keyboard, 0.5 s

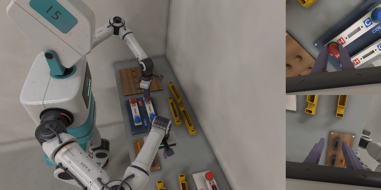R 59 883 434, 0 100 0, -98 0 -22, 53. L 12 936 859, 0 100 0, -29 0 -96, 30. Base. Camera 991, -1 73 68, 100 2 0

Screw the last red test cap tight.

L> e6 z15
